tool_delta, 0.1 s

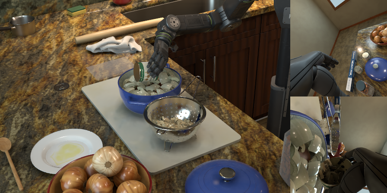R -21 722 1360, -68 64 -37, 36 -14 -92, 60, tips 14 5 105, 17 78 106, 3 77 105, -11 76 102, -23 74 92. L 365 290 1098, 0 100 0, 30 0 95, 81, tips 13 10 103, 18 -89 104, 3 -90 105, -11 -90 102, -24 -88 86. Camera 890, -3 52 85, 100 5 0

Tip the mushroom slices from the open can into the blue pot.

R489495503505515505486t500532494i500485500m500488499r500495500 L502499500
